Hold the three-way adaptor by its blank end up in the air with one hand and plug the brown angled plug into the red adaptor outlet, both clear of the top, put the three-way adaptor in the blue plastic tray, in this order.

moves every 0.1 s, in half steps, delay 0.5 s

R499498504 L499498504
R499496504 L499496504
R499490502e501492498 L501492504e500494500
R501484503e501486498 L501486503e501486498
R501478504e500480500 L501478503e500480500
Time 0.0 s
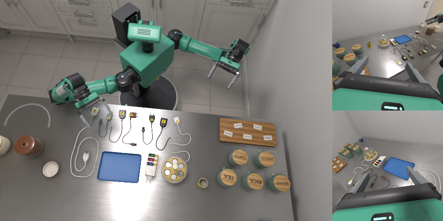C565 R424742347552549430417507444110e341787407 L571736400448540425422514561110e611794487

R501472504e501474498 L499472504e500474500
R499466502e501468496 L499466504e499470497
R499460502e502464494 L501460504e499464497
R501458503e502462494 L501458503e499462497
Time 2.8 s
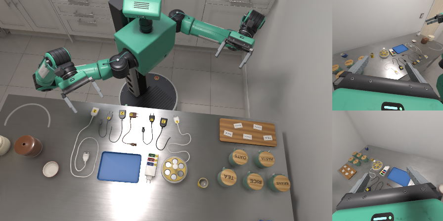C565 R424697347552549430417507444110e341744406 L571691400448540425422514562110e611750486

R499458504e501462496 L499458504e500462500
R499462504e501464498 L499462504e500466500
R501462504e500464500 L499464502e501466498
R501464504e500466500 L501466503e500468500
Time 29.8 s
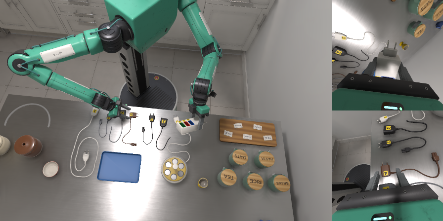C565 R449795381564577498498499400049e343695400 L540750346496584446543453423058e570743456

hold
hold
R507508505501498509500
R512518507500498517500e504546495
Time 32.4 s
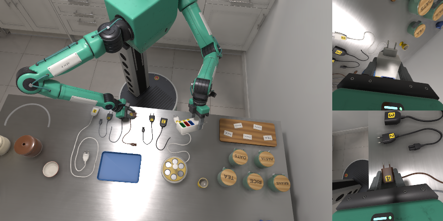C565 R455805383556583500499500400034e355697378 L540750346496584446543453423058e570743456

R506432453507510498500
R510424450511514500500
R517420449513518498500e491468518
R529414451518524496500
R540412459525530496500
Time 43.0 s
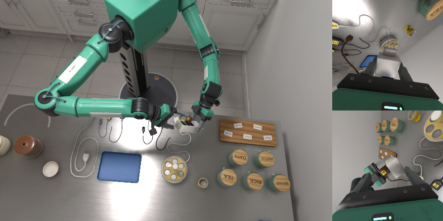C565 R521731343581558498444577469099e382698352 L537753342464569437542452423058e568752462

R537528505e540506478
R536526507e537510481
R528520504500500500460e531514486
R516512504500500500460e521506490 L499494504
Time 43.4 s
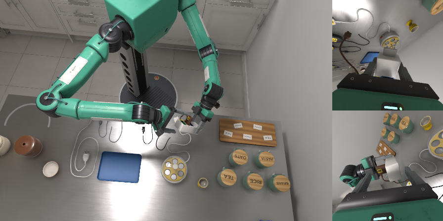C565 R522734343580560506455566440099e384699351 L536753342458564436543452423058e567753463

R506496502500500500460e510500495 L499492504
R499496504500502500460 L498486506497502501500
R502498507500502500460
R502500505500500500460
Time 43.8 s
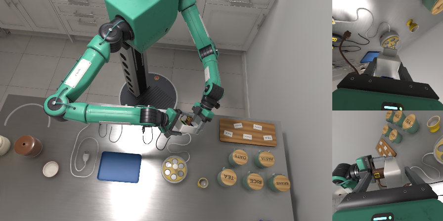C565 R529740343580560508458564435099e391701348 L536753342457564436543452423058e567753463

R501500503500500500460
hold
hold
R501498504
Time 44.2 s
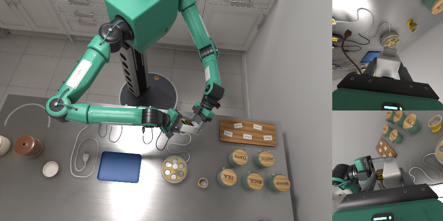C565 R530740343580560508459564435065e393701347 L536753342456564437542452423058e567753463

hold
hold
hold
hold
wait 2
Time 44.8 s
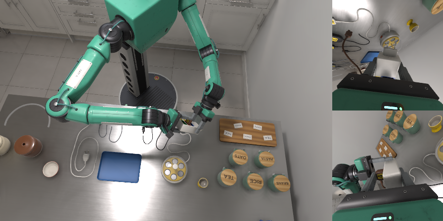C565 R530740343580559508459564435065e393702347 L536753342457564436542452423058e567753463

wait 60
R502500505499502502519
hold
R501498504502500501500
hold
R495494502
R484486503
R468472501498500499500
R452460502498498499500
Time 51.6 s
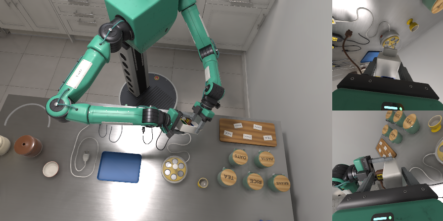C565 R531741343580560508458564435084e393702347 L536753342456564436542452423058e567753463

R451460501493492502500 L501496504501498498500
R467478503480480508500 L502496505504496495500
R488496504470470512500 L504496506505496493500
R499504504465464513500 L506496507505496493500
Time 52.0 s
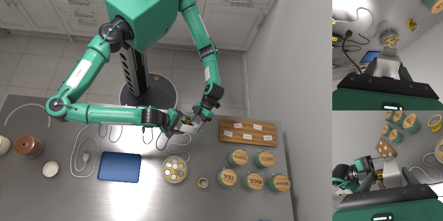C565 R529739343580560508458564436084e392701347 L536753342457564436542452423058e567753463

R497506501464464510500 L506496507503494491500
R495504502465464508500 L505494508506492489500
R494504504463464508500 L503492510506494489500
R495504502463466508500 L504492508506494489500
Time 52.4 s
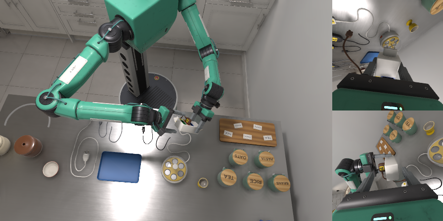C565 R520733343578562509462558428084e384698351 L536752342459565436542452423058e568753463

R496504501462466505500 L505494508506492489500
R496504499463466503500 L505494508506492489500
R496504499461468503500 L505494508506494489500
R496504499460470505500 L504492508506494489500
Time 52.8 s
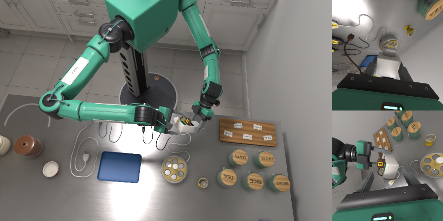C565 R519734342570571512480534408084e388699349 L538752343466570437543452423058e569751462

R498502499460470505500 L504492508505494491500
R498502499457472506500 L502494507505494493500
R497502501456474505500 L502496507505496493500
R497498501456476505500e505494498
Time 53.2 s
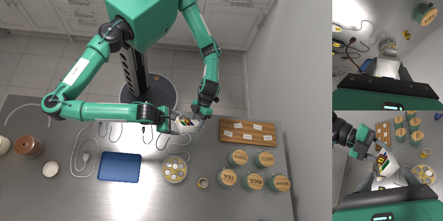C565 R518736342564576508505506400084e390699348 L539752344476576439543452423058e570748461

R502500501459478506500 L501496504501498498500
R516508504472486507500
R531518507485492505500
R540522508
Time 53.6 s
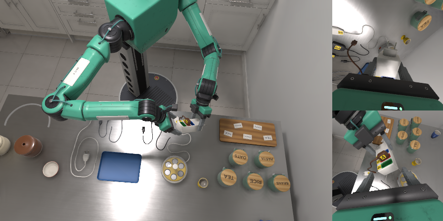C565 R518737341561580498528476407084e391699348 L540751345484580442543453423058e570746459

R535522509498500499500
R523514508
R512504507500500500460 L498494506
R504496506500500500460 L498492506
